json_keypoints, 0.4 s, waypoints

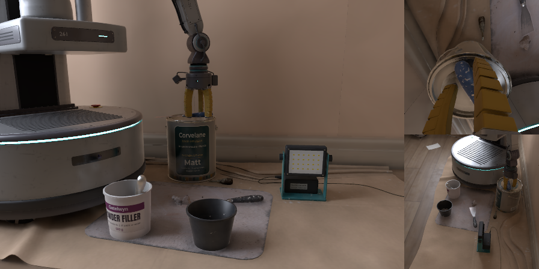R 257 406 225, 0 0 -100, 57 -82 0, 55. Camera 1031 -414 402, -66 72 -21, 73 68 -1
{"arm": {"points": [257.3, 406.2, 345.5, 236.2, 436.9, 225.4, 278.5, 375.3, 225.5]}}

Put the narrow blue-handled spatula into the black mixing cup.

{"arm": {"points": [257.5, 404.4, 343.5, 244.7, 424.7, 223.6, 270.9, 385.8, 223.4]}}
